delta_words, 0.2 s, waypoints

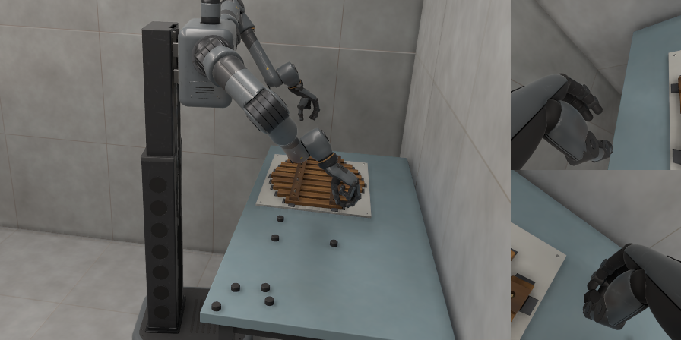R 314 736 1564, 0 100 0, 96 0 -28, 16, tips 17 30 123, 25 63 124, 6 62 124, -14 43 56. L 248 651 2210, -1 100 -1, -87 -1 -50, 40, tips 17 -18 124, 26 -75 124, 6 -75 125, -13 -40 66. Base. Camera 814, 2 38 93, 100 -4 0

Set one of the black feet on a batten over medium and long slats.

R right 5 up 3 away 55 ccw 5 close 15t501507498i500495499m500497499r500500500 L right 0 close 1t500500500i500500500m500499500r500500500 B500500500
